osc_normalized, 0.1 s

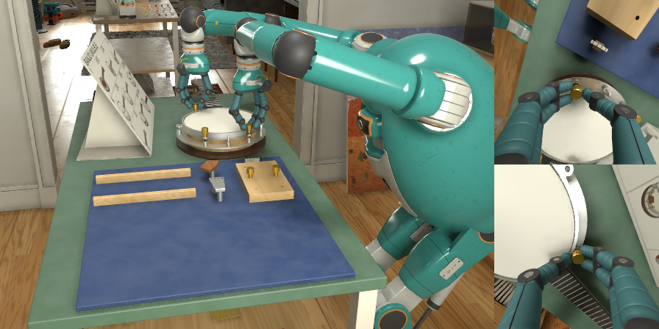R 595 -241 89, 0 1 -100, 89 -46 0, 12, tips 0 -15 146, 12 14 147, -12 14 147. L 460 -55 88, 0 0 -100, 87 50 0, 13, tips 0 16 146, 12 -14 146, -12 -14 146. Base. Camera 601 1279 568, -9 -91 -41, -99 10 0

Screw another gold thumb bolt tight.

[0.001, -0.001, 0.002, 0.000, 0.000, 0.248, 1.00, 0.000, 0.020, -0.011, 0.000, -0.011, -0.008, 0.000, -0.014, -0.008, -0.001, 0.003, -0.002, 0.001, -0.002, 0.246, 0.80, 0.000, 0.000, 0.000, 0.000, 0.000, 0.000, 0.000, 0.000, 0.000, 0.000, 0.000, 0.000]
